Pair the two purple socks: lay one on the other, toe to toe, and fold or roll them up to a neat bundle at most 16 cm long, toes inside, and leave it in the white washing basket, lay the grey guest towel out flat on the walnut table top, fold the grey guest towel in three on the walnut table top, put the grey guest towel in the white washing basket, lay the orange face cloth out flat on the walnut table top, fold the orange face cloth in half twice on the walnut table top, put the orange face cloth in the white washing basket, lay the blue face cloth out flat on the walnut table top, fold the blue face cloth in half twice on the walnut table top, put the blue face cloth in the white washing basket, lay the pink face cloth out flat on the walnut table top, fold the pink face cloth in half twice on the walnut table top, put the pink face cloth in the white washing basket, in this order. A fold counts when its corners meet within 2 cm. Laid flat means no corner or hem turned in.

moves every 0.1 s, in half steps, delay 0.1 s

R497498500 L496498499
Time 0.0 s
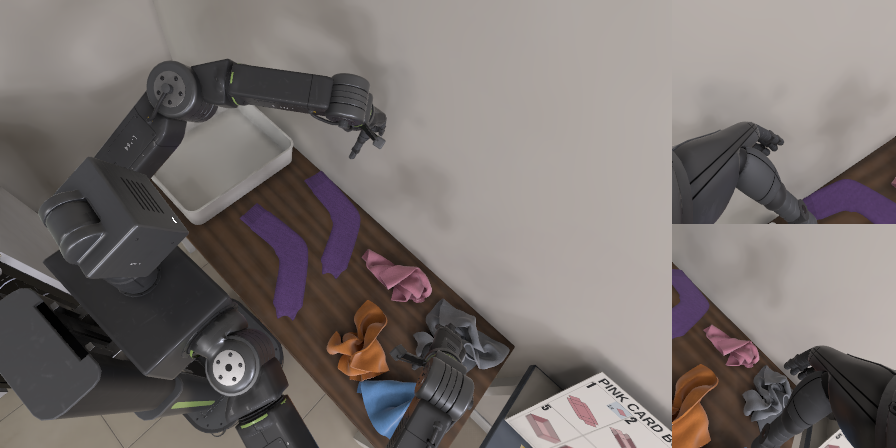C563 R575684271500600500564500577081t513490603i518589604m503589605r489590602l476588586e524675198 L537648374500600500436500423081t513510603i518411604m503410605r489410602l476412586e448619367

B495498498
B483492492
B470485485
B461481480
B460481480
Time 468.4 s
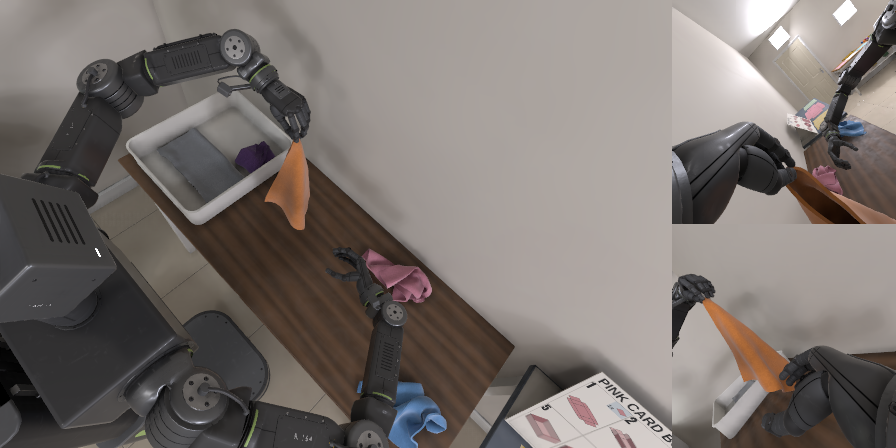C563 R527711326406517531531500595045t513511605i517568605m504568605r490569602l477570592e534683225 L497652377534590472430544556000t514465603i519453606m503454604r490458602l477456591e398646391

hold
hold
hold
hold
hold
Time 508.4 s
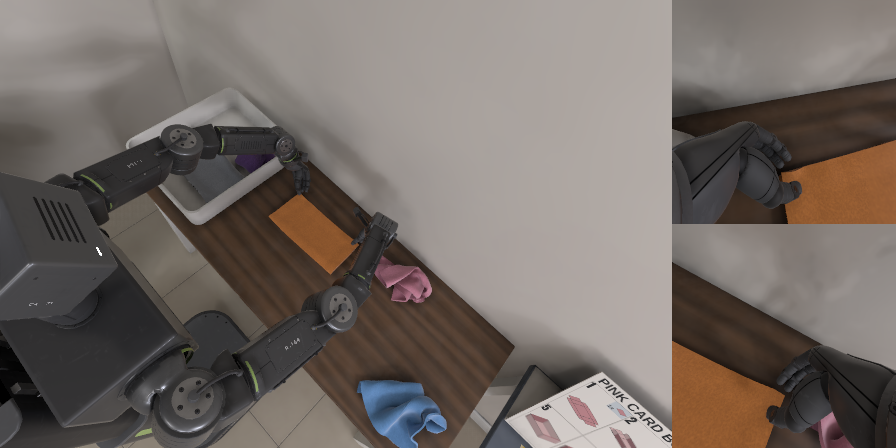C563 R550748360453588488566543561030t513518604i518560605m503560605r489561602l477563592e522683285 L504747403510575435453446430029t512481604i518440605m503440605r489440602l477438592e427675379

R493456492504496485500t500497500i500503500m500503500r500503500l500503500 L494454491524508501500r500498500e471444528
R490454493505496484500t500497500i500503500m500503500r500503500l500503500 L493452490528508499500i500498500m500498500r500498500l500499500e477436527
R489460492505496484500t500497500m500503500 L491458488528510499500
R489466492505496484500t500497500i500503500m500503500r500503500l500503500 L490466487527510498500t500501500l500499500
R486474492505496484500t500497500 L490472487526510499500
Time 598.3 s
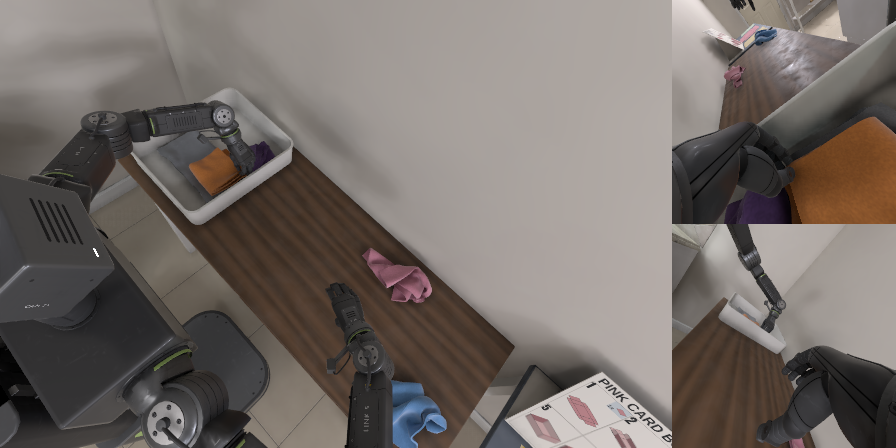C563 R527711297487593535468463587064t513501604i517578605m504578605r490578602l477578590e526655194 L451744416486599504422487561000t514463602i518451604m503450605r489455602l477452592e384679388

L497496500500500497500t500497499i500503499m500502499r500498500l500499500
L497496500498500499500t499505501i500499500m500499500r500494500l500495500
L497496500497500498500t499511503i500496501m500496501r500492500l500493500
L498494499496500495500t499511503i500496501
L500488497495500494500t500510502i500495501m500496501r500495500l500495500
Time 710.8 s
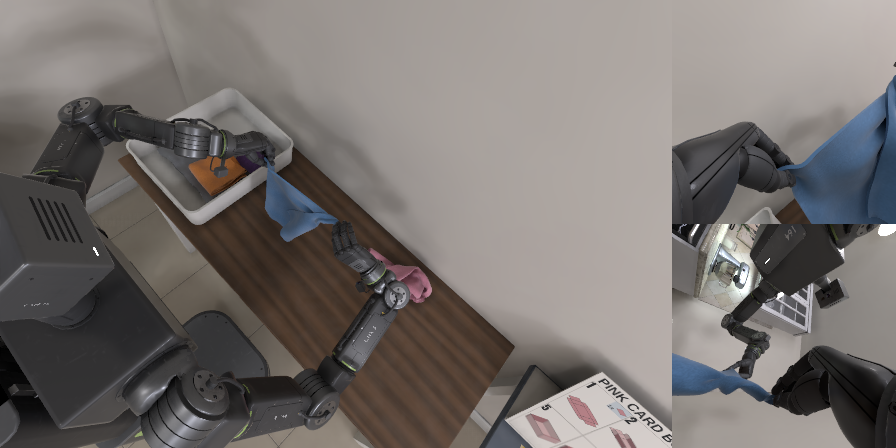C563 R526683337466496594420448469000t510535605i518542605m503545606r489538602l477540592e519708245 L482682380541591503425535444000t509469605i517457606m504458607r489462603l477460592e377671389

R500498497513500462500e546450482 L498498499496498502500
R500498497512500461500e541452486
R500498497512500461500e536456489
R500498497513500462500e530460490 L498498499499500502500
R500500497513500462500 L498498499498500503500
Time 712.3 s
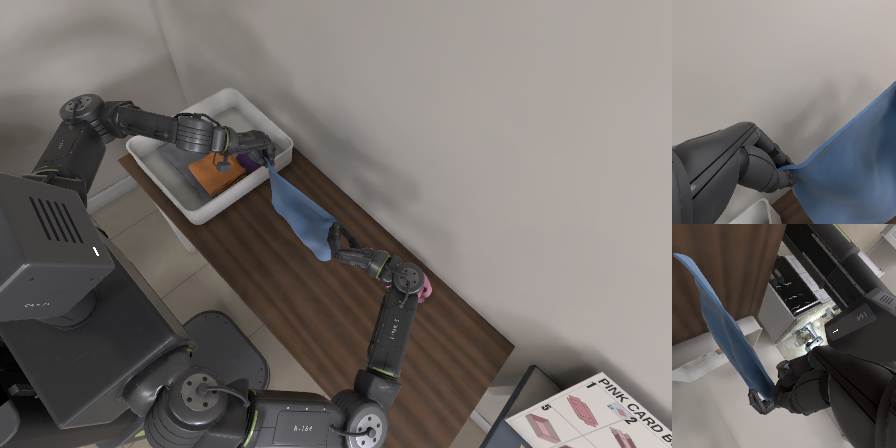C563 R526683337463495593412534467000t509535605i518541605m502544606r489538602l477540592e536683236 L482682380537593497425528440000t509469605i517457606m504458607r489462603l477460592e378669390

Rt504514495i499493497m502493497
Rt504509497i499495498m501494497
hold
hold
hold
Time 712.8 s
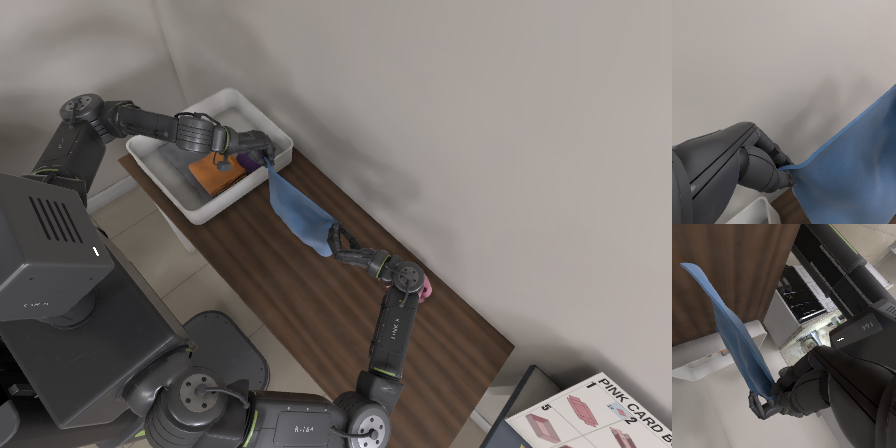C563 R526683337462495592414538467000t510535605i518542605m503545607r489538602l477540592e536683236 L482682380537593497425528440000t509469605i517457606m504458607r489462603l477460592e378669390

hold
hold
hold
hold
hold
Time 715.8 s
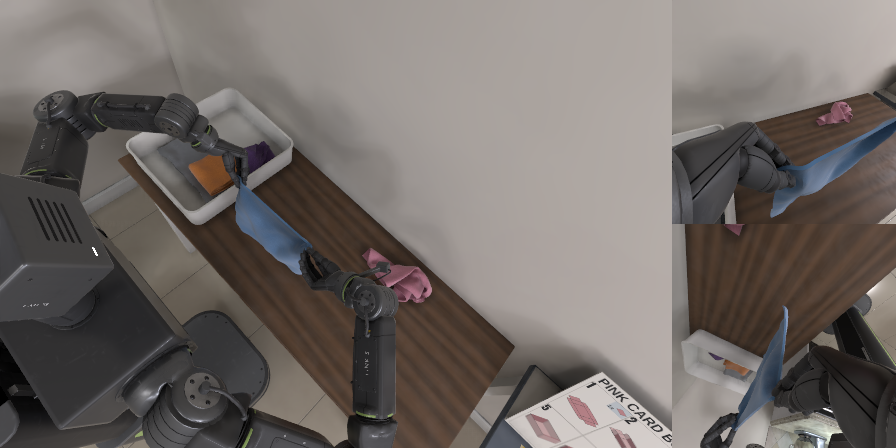C563 R510683320435495576482598490000t509536605i517541605m504544607r489538602l477540592e534676215 L465683363524574437430468436000t509469605i517457605m504458607r489462603l477460592e366667387

R478500476519482469500t504510497i500496498m500494497 L475502476476492509500
R477500477519480469500 L477504477476492509500
R478500479520480470500 L476504479476492509500
R478502479520478470500 L476504479476492509500
R478502479517476470500 L476504479476492509500
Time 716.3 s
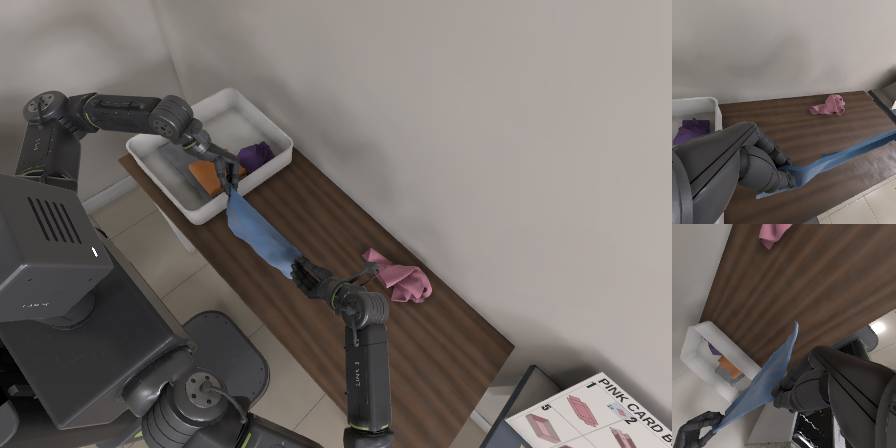C563 R504684314423502563508600506000t509535605i518540605m503545607r489538602l477540592e532674211 L460683358524561424438450440000t508469605i517458605m504458606r489462603l477460592e362666386

R477502477517476470500 L477506477477492510500
R480502477517476470500 L477506477477492510500
R478502479517476470500 L477506477477490510500
R478500479517474470500 L477506478477490510500
R478502479517474470500 L476506479479490512500
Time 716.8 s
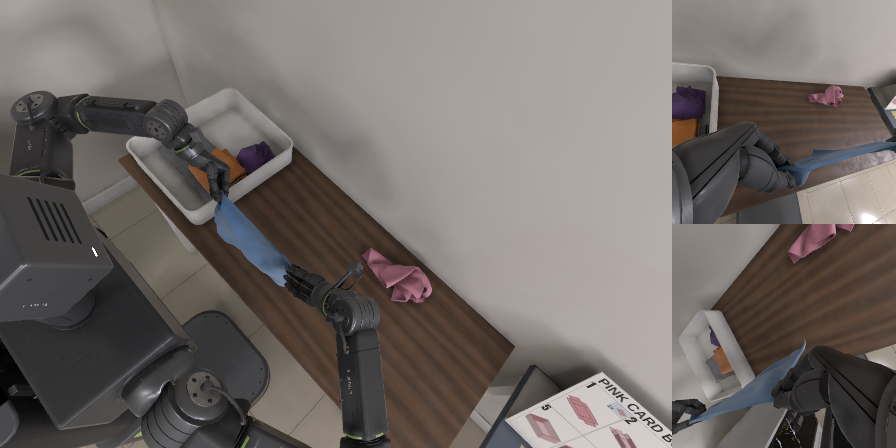C563 R500685310415513550526594520000t509535605i518540605m503544607r489538602l477540592e532672208 L456685353526549417445436445000t508469605i517458605m504458606r489462603l477460592e357665384

R478502479517474470500 L476506479480492510500
R480502480516474472500 L477506480480492510500
R480502483515476474500 L480506480481492508500
R485500486511480478500 L484504485487492508500
R488500489508486486500 L488502489491496506500
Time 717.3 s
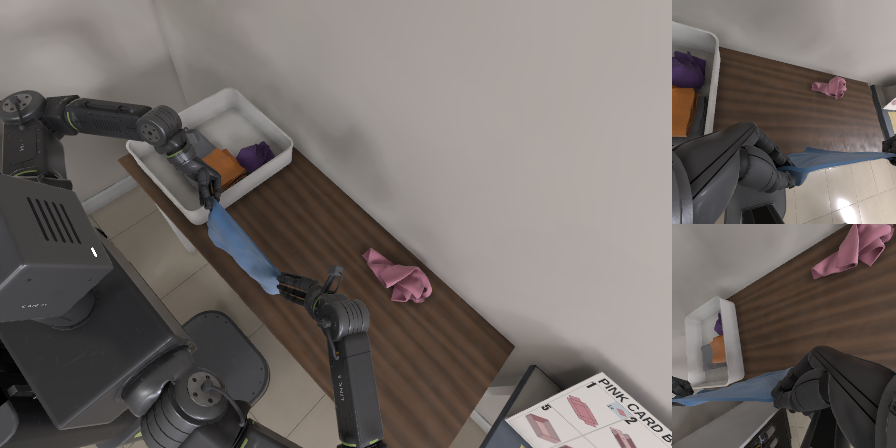C563 R496686305410527535540583538000t509535605i518540605m503544607r489538602l477540592e531670206 L451686348528539412454425452000t508469605i517458605m504458606r489462603l477460592e353664382

L492500494495498504500
R496500495502498497500 L495500496
hold
hold
hold
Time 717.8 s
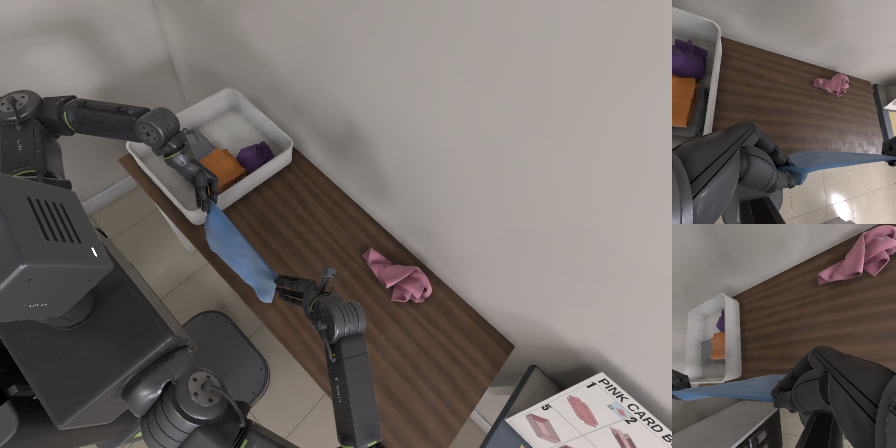C563 R495686305410528534541582540000t509535605i518540605m503544607r489538602l477540592e531670205 L450686348528537412456423453000t508469605i517458605m504458606r489462603l477460592e352663382

hold
hold
hold
hold
hold
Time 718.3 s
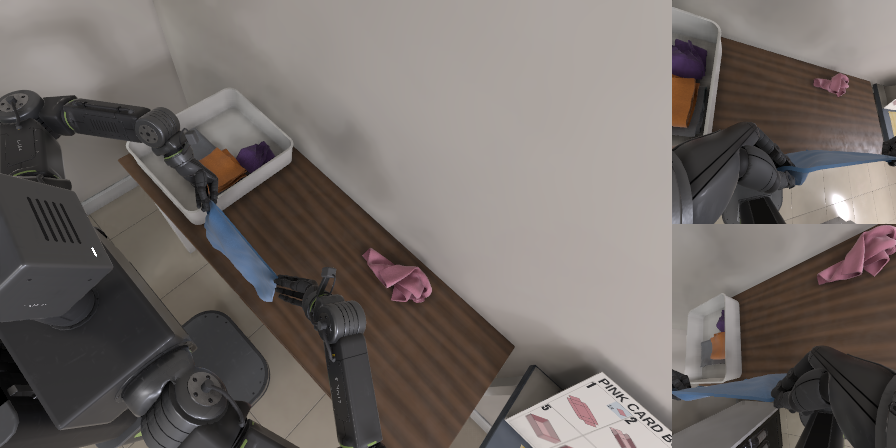C563 R495686305410528534541582540000t509535605i518540605m503544607r489538602l477540592e531670205 L450686348528537412456424453000t508469605i517458605m504458606r489462603l477460592e352663382

hold
hold
hold
hold
hold
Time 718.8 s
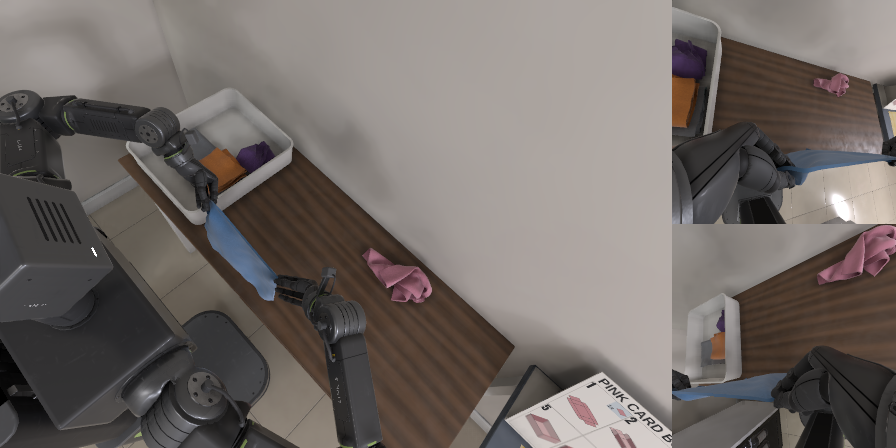C563 R495686305410528534541582540000t509535605i518540605m503544607r489538602l477540592e531670205 L450686348528537412456424453000t508469605i517458605m504458606r489462603l477460592e352663382

hold
hold
hold
hold
hold
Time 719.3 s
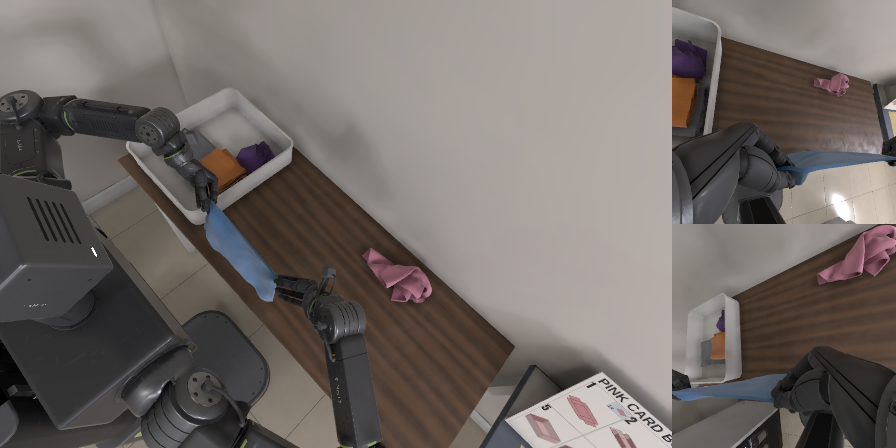C563 R495686305410528534541582540000t509535605i518540605m503544607r489538602l477540592e531670205 L450686348528537412456424453000t508469605i517458605m504458606r489462603l477460592e352663382

hold
hold
hold
hold
hold
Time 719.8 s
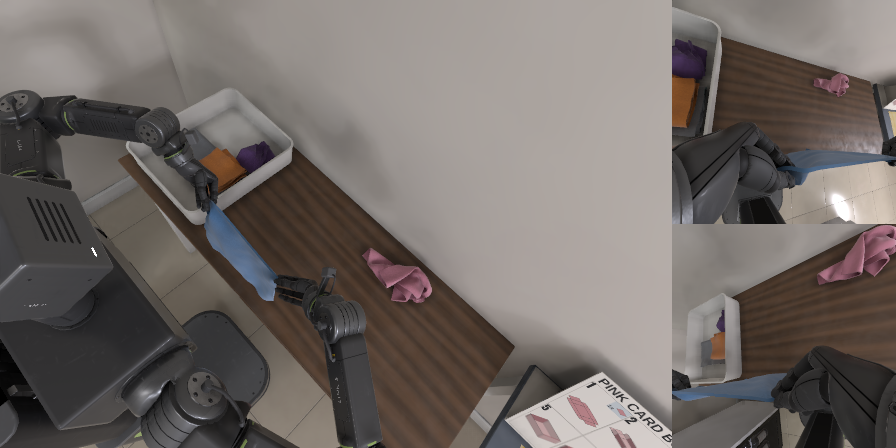C563 R495686305410528534541582540000t509535605i518540605m503544607r489538602l477540592e531670205 L450686348528537412456424453000t508469605i517458605m504458606r489462603l477460592e352663382

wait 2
R504504505500498497500 L503504502
R510510510e506508515 L510510510503502500500
R520520520500494493500 L520520520506504499500
R530528530502494491500 L530528530508506499500
R535534537502492491500 L535534537510508500500
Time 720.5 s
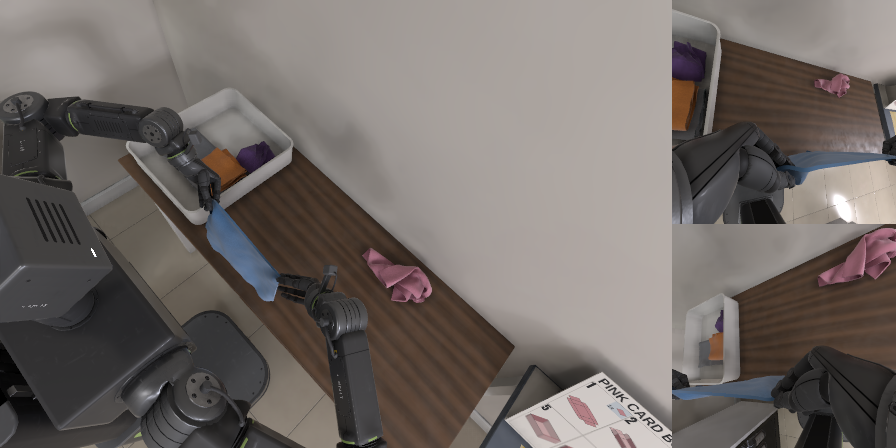C563 R498689308410531532543580541000t509535605i518540605m503544607r489538602l477540592e532673210 L454689351527539412454425452000t508469605i517458605m504458606r489462603l477460592e356667383

R537536541500492490500t504512497 L538536539513508500500
R539536542500492490500t505513496i499495498m501493497 L540536540513506500500e545522514
R537538541500492490500t505515495e512514547 L540536540513506500500
R537538541500492490500t505516495i499493498e513504545 L538538539513504500500
R540538540501492488500t505517494i499493497m500492497e515496544 L539538537513504500500
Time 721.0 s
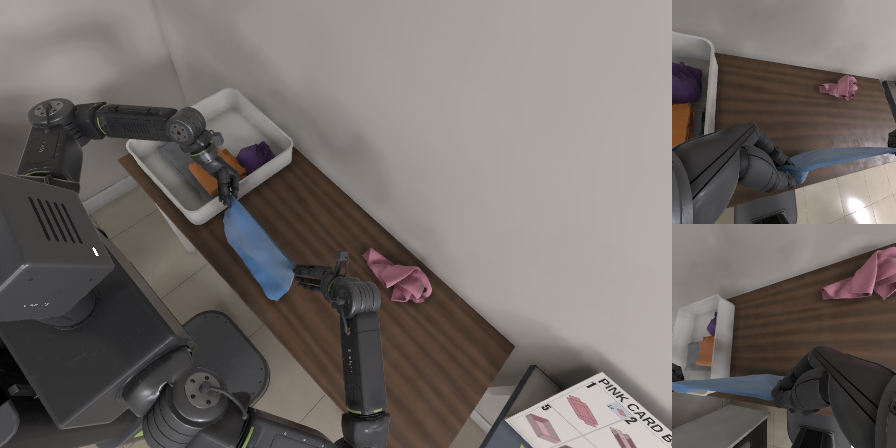C563 R507698317411537526545578544000t509536605i518541605m504545607r489538602l477540592e535678220 L463698361521547414451429449000t508469605i517458605m504458606r489462603l477460592e366672386

R538538539500492487500t505519493i499492496m500491496e511506546 L539540537511504498500
R538540539500494487500e508508546 L537540538513504500500
R534542538500494487500e509502544 L535542537513502500500
R534544538500494487500e509500542 L535542537513500500500
R533542535501496486500 L535544534512500501500
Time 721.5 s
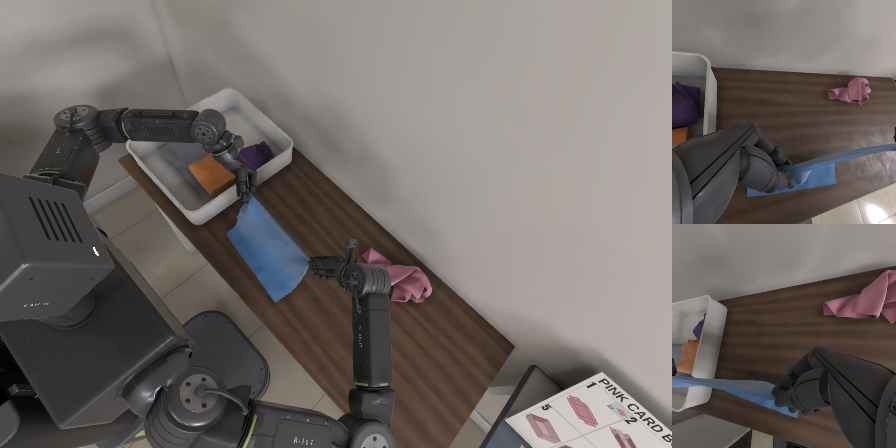C563 R515707325412544521548574547000t508536605i517541605m502545607r489538602l477540592e537679230 L470706369519554418450433445000t508469605i517458605m504458607r489462603l477460592e375677387

R531540531501496486500 L531542531512500501500
R523532525501498488500 L525534524510500500500
R515524516500500490500 L516522515507500500500
R507512508 L507512508
Rt505513496i500493498m502493497
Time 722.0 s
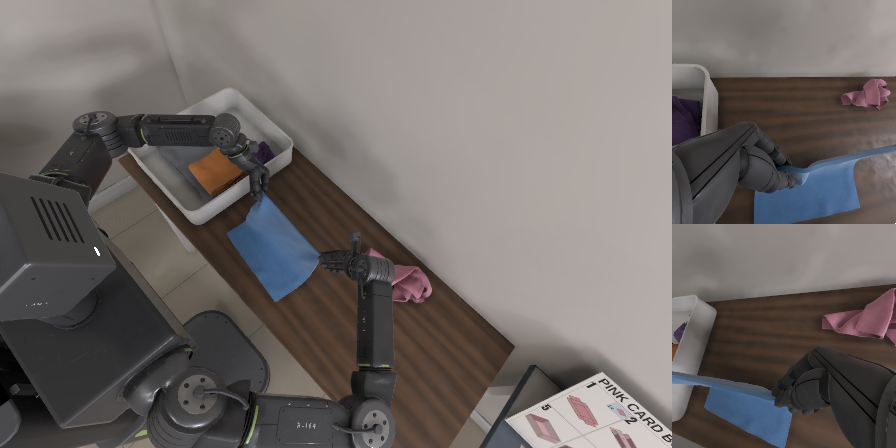C563 R521715332416551518553570548000t508536605i517541605m502545607r489538602l477540592e537681236 L476715375518559421450437441000t508469605i517458605m504458607r489462603l477460592e381680387

Rt505509497i500495498
hold
Rt504510497
hold
hold
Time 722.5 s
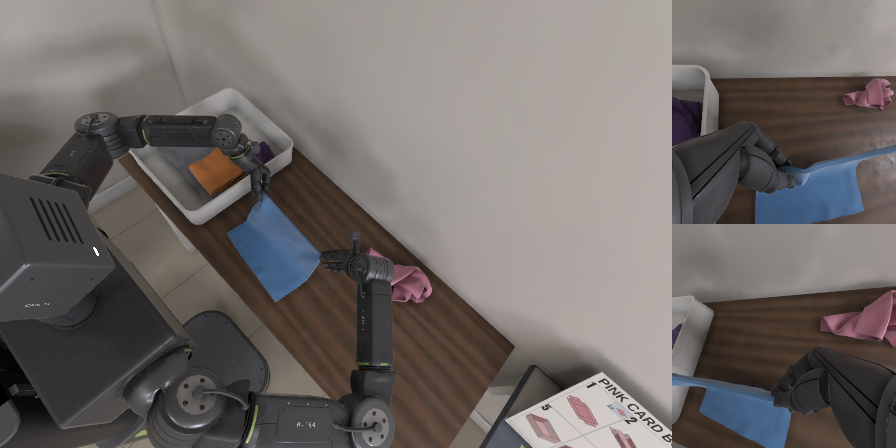C563 R521715332416552519554569548000t509535605i518541605m504545607r489538602l477540592e537681236 L476715375518560422450437441000t508469605i517458605m504458607r489462603l477460592e381680387

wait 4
R502504501 L502502501
R504510505501498498500 L505508506503500500500
R510520513501498496500 L514520515506502499500
R516528519500498493500 L520528523507502500500
R520534523500498493500 L527536528507502500500
R519538524502498491500 L528538529507502500500
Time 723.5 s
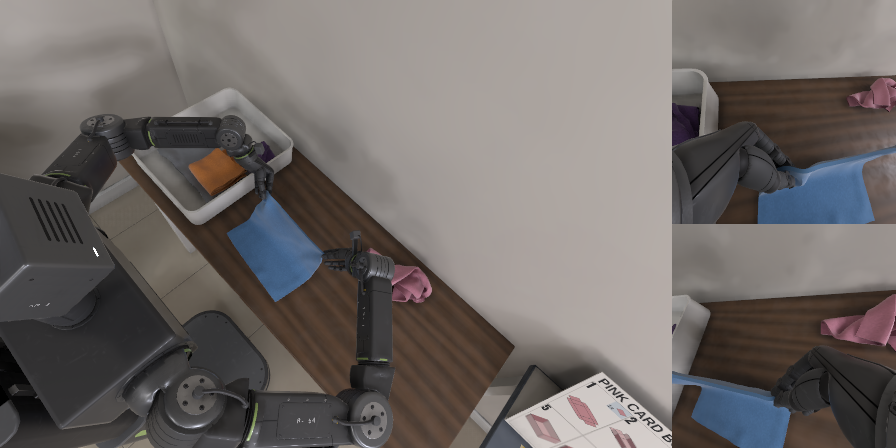C563 R525721336418554517555567549000t509535605i518541605m504545607r489538602l477540592e536682240 L481721380517562424449439439000t508469605i517458605m504458607r489462603l477460592e385682387

R519540524500496490500 L527540531509502502500
R519540524501496488500t504512496m500493497 L527540531509502502500
R522538524501496488500t504513496i499494498 L527540531509500502500
R522538524501498488500t504515495m500492497 L528538529510500500500
R521538526498498489500t505517494i498493497 L527538531510500500500
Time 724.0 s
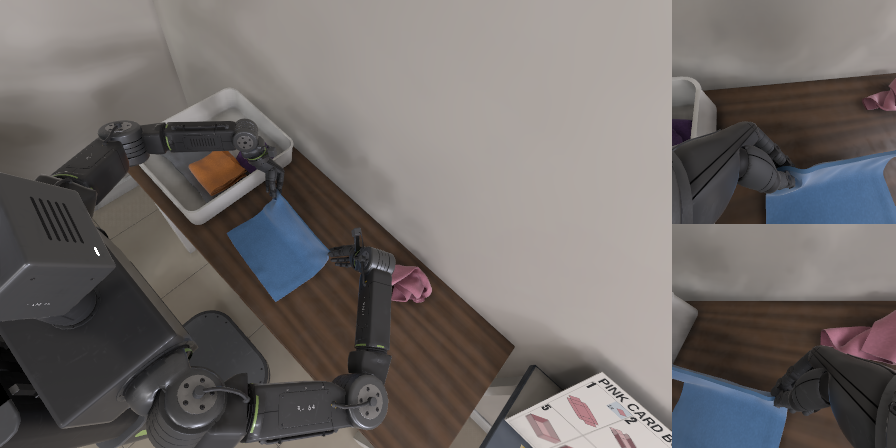C563 R530730341422561515559563551000t509535605i519540605m502544607r489538602l477540592e535685247 L487730387515567427449442436000t508469605i517458605m504458607r489462603l477460592e393685386

R521540526498496486500t505519493i498492497m501491496 L527540531510500503500
R521540526498496486500t505520493 L527540531510498503500
R519540524498496486500 L528540529510498503500
R519540524498498486500 L527540528512500501500
R519540524498498486500 L525540529510500500500
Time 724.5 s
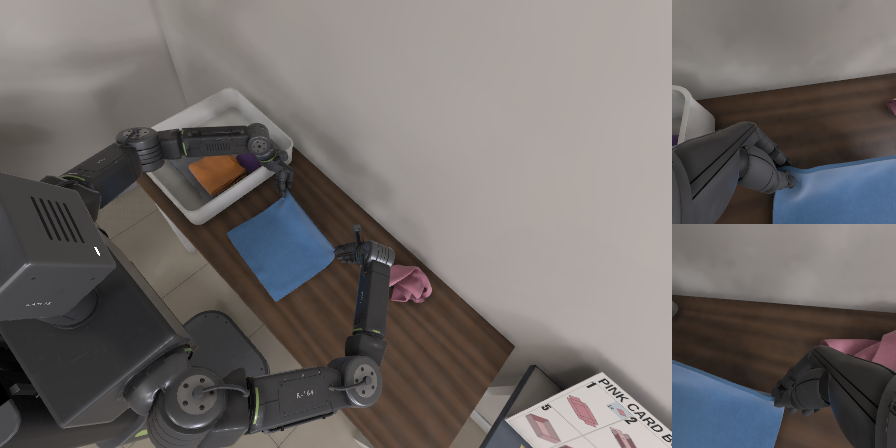C563 R534739347427567512562558552000t509536605i518540605m502544607r489538602l477540592e533687255 L493738393514572432450445433000t508469605i517458605m504458607r489462603l477460592e403687383

R520540523500498487500i499491496m502491496 L525540529510502500500
R520540523501498486500 L525542529507502500500
R519540522501500486500t505520493i498491496m502490496 L525542527507502500500
R517538520500500487500 L525540524507500500500
R512532517500502490500 L517530518507500500500
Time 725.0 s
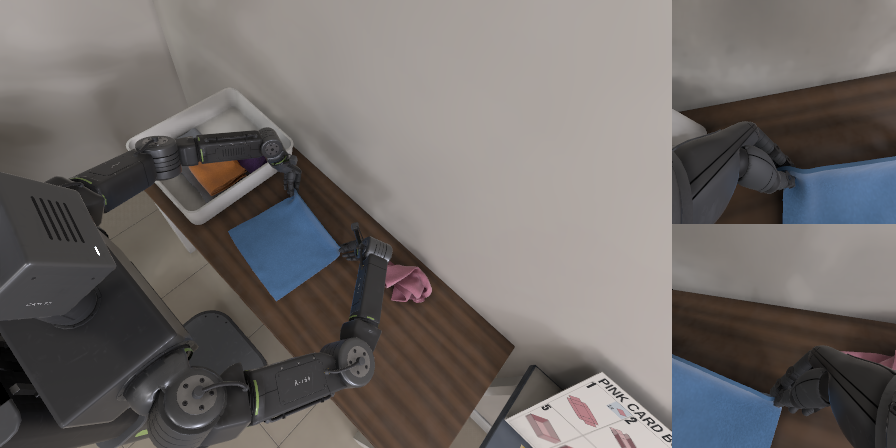C563 R539748352434574511567552552000t510536605i518540605m504545608r489538602l477540592e530689263 L499748400512575435449449431000t508469605i517458605m504458607r489462603l477460592e414688379

R509522512500502493500 L512520511
L504510505
R500502500500500497500t504515495i499493497m500491496
Rt504511497i499495498m500492497
R498498499
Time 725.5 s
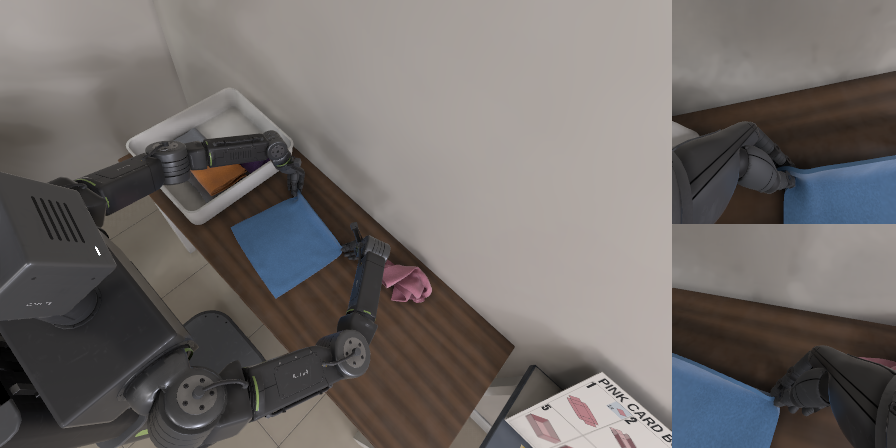C563 R541752354436576511569550552000t509535605i518541605m503544608r489538602l477540592e528690266 L500751402512577437450450430000t508469605i517458605m504458607r489462603l477460592e418689378

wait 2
R498498499t504509498i499497499m501495497r500502500l499502500 L498498499t506484495i500508497m500504497r500498500l499497500
Rt504502499i499502500m500499497r500506500l498506501 L500498500t505492498i501501499m500499498r500494500l500496500
R498498499t503498499i500506500m500502498r500507500l500508500 Lt505498499i501496500m500497499r500492500l500492500
Rt504497499i500507501m501501498r500507500 Lt505498499i501494500m500497499
Rt505498499i500507500m501500498r500504500 Li500493500
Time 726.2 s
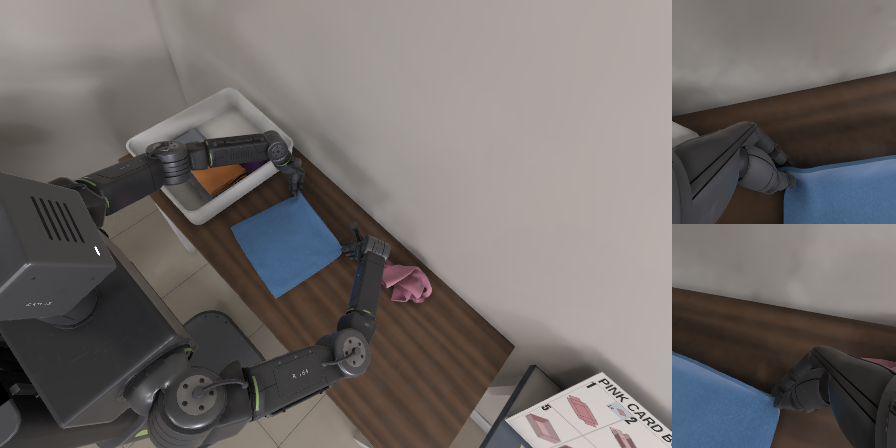C563 R541752354436576511569550552001t510533605i518545606m503547606r489545602l477547592e528690266 L501751402512577437450450430002t510469605i518455606m504454605r489454602l477453592e419689377

R498498499t504499499 Lt504498499i500495499
Ri500501499 Li500497499
Rt500498500i500501500m500503501r500502500l500503500 Lt501502499i500497499m500498500r500497500l500497500
R500498500 Lt499502500i500499500
R502498501t499496500i500503500m500504500r500504500l500504500 L500496500t499504500i500499500m500496500r500496500l500496500
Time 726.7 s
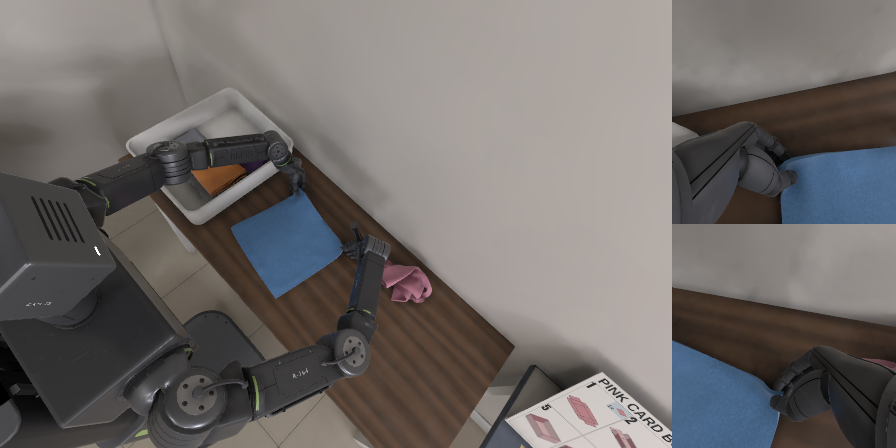C563 R541752354436576511569550552006t513531604i518549605m503549605r489548602l477551592e528690267 L501751402512577437450450430006t514469604i518449605m503452605r489451603l477450592e419689377

R503498502 L502496501t499504501i500499501
R503498502m500502500r500503500l500502500 L503496502t499504500i500498500m500496500r500497500l500496500
R502496501t500497500i500503500m500503500r500503500l500503500 L504496501t500504500i500498500m500497500r500497500
R500496503t500496500i500503500m500504500r500504500l500504500 L502496501i500498500
R500496503t500496500i500504500m500504500r500504500l500504500 L502496501t500504500i500497500m500497500r500496500l500497500
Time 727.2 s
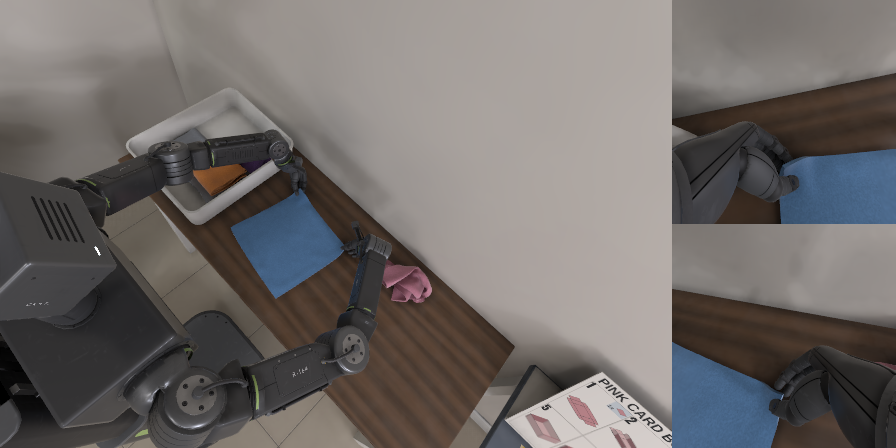C563 R542751355436576511569550552015t513526604i518553605m503553605r489554602l477555592e528689268 L502751403512577437450450430015t513475604i518447605m503447605r489447603l477445592e421688377

R502496504 L500496503i500497500m500497500l500497500
R503496502t500497500i500503500m500503500r500503500l500503500 L503496502t500504500i500496500m500496500r500496500l500496500
R503494502t500497500i500503500m500503500r500503500l500503500 L503494502
R503492502t500496500i500503500m500503500r500503500l500503500 L502492501t500503500i500497500m500497500r500497500l500497500
R504488501i500503500m500503500r500503500l500503500 L500488503i500497500m500497500l500497500
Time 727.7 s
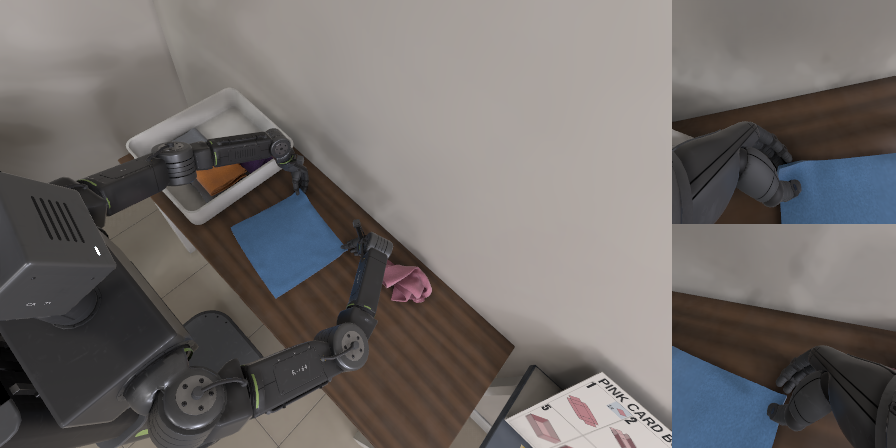C563 R543751356436576511569550552025t512521604i518558605m503558605r489559602l477560592e528689269 L503750404512576437450450430025t513479604i518442605m503442605r489441603l477440592e423687376

R506478499t500497500i500503500m500503500r500503500l500503500 L499478504t500503500i500497500m500497500r500497500l500497500
R508466499t500497500i500503500m500503500r500503500l500503500 L500466507t500503500m500497500l500497500
R508458499 L497458508t500503500i500498500r500497500
R505454496t500497500i500503500m500503500r500503500l500503500 L495454506t500503500i500497500m500498500l500497500
R501456496501498498500t500497500 L492456501503502500500t500503500i500497500m500497500r500497500e485480516
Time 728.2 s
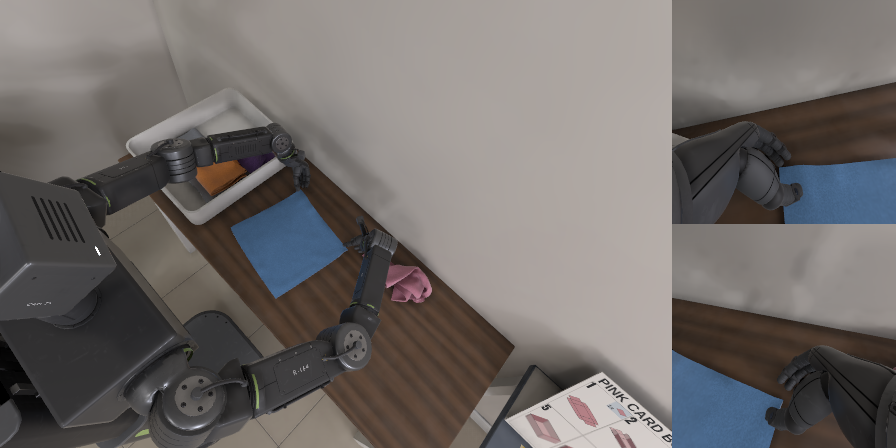C563 R545744356436576511569550552033t512517604i518562605m503562605r489563602l477564592e529686269 L503744406512577437450450430033t512483604i518438605m503438605r489437603l476436592e422684378

R494462491502496494500t500497500i500502500m500503500r500502500l500503500 L487460498506504499500l500498500
R485466484503492490500t500497500i500502500r500502500l500503500 L477464487510508497500t500503500i500497500m500497500r500497500l500497500
R475468473503488482500t500497500i500503500m500503500r500503500 L467468477515512496500t500503500
R465468463505484476500t500496500i500503500m500503500r500504500l500503500 L457468465524516495500t500504500i500497500m500497500r500496500l500496499
R458468456506482472500 L448470456529518495500r500498500l501498499
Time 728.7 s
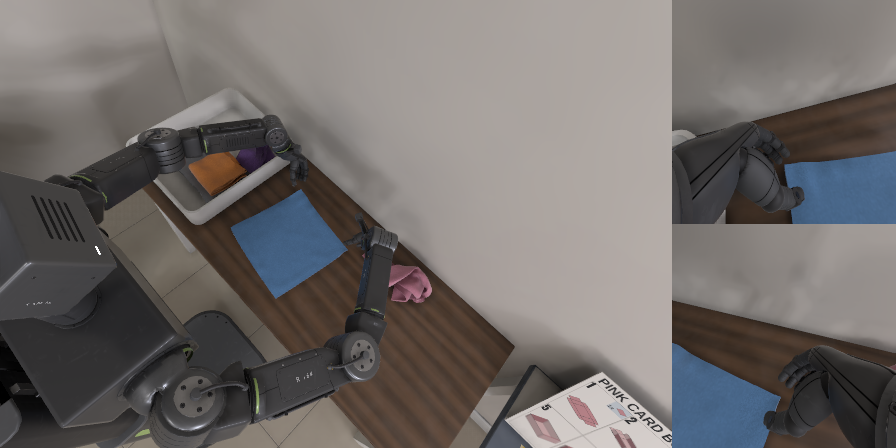C563 R542737353442581509570544556041t512513604i518566605m503566605r489567602l477568592e534683260 L499737404510581443445456429040t512487604i518434605m503434605r489434603l476432592e410683384

R450472450509478469500t501496500i500503500m500503500r500503500l500503500 L443472449532520491500t500504500i500496500m500496500r500496500l500497500
R450474447510478467500t501498500 L441476448532520491500t500502500i500498500m500498500r500498500l500498500
R457482455508482473500t500498500i500503500m500502500r500502500l500502500 L449482454526516492500t500502500i500497500m500498500r500497500l500498500
R470488467504488481500 L464486465519512494500
R483494482503492490500m500501500 L480492480m500499500
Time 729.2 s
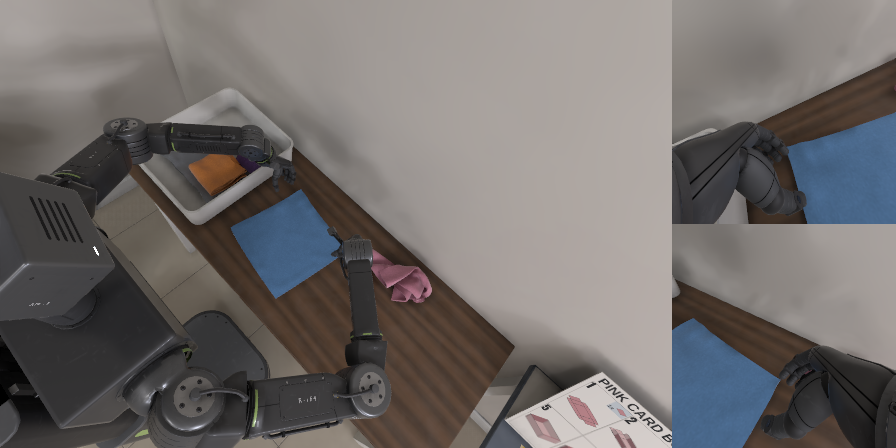C563 R533732343461592508569523569049t513509604i518570605m503570605r489570602l476573592e537681247 L487732395509592462434477428048t512491604i518430605m503430605r489429603l477428592e391682387

hold
hold
hold
hold
R497498498
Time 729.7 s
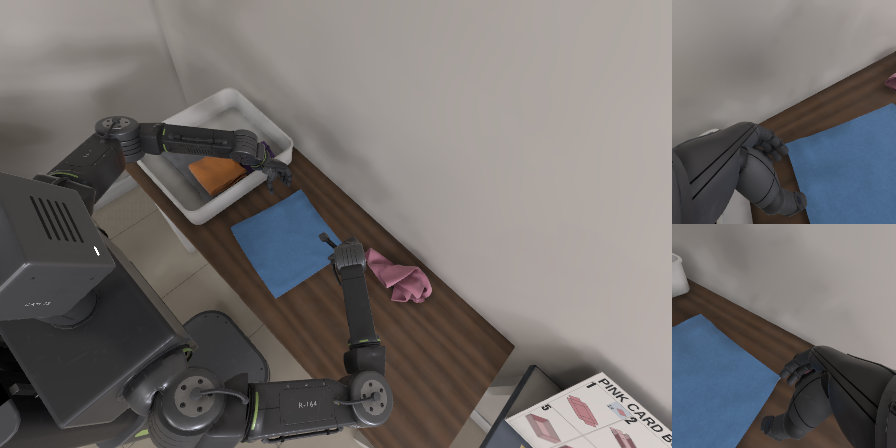C563 R532732342464593508568520571050t512508604i518571605m503570605r489571602l476573592e537681246 L486731393509593464432479429049t512491604i518429605m503430605r489429603l477428592e390682387

hold
L496500495503504500500
L493500490506508502500
L483500480512514501500i500501500r500501500
L471500468516524502500e478490503
L460502460522530501500t501496500i500502500m500501500r500502500l500501500e466486505
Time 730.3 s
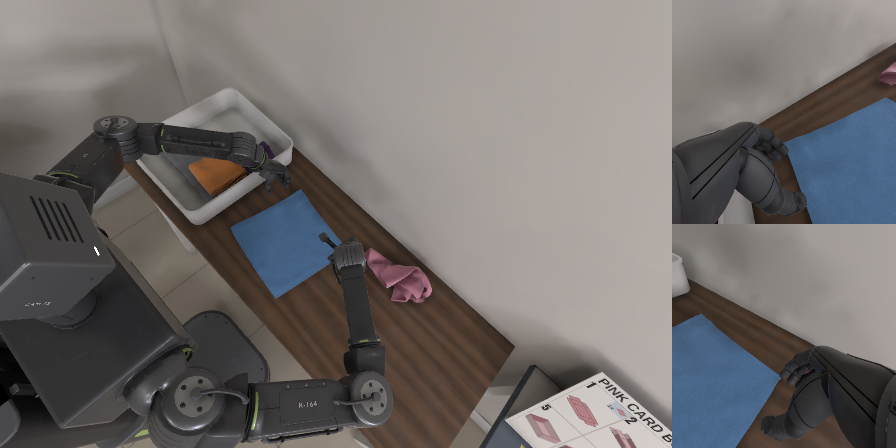C563 R532732342464593508568521571050t512508604i518571605m503570605r489571602l476573592e537681246 L483732390504596471425484435049t512491604i518430605m503430605r489429603l477428592e388681387

L454506455522536501500t501492500i500504500m500502500e460488503
L451510453523536500500t500498500i500501500m500501500r500502500l500502500
L446512452520536500500t500501500i500501500m500501500
L445514451518534499500t500502500i500501500m500502500r500502500l500502500
L442518451517534498500
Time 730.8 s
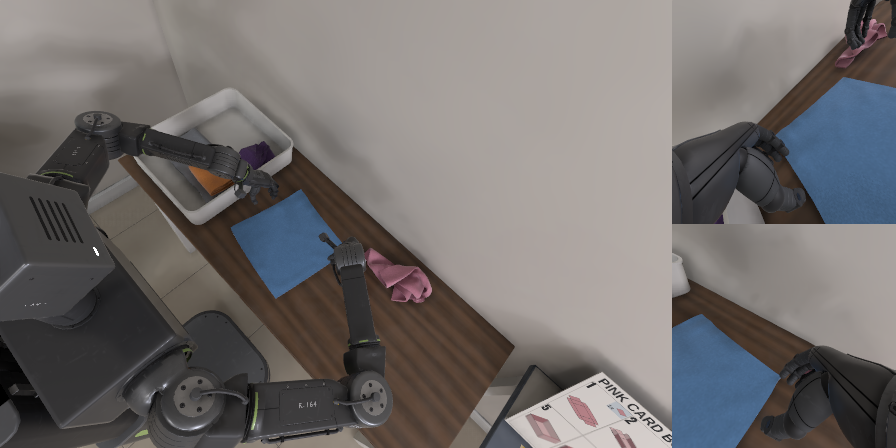C563 R532732342464593508568521571050t512508604i518571605m503570605r489571602l476573592e537681246 L472734381499599486412493454044t513488604i518432605m503432605r489432603l477430592e377679387

L439526451517534498500t500499500m500501500r500502500l500502500
L438534453515534496500t500494500i500503500m500501500
L434546455514532495500t500498500i500502500m500502500r500503500l500502500
L433560457511530496500t500497500i500502500l500502500
L438560463508526496500t500493499i500504499m500503499l500502500
